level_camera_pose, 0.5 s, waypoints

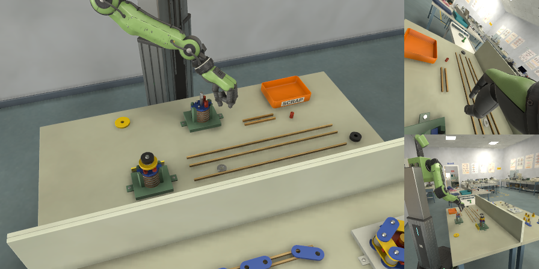R 68 827 937, 5 99 -15, 92 -10 -38, 9, tips 15 30 124, 15 64 125, 6 44 74, -10 40 66. Base. Camera 1749, -1 72 69, 100 1 0
R517707484505599485592490462009t500500500i500500500m500500500r500500500 B500500500

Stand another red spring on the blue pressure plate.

R557720492523597511568492427009t500499500
